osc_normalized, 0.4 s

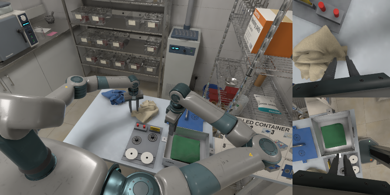R 482 -289 208, 0 0 -100, -95 32 0, 18. L 737 11 18, 0 0 -100, -51 86 0, 37. Base. Camera -52 -285 912, 71 19 -68, 27 -96 2

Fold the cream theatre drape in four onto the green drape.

[0.000, 0.000, 0.000, 0.000, 0.000, 0.000, 0.72, 0.000, -0.001, -0.024, 0.000, 0.000, 0.000, 0.43, 0.000, 0.000, 0.000]
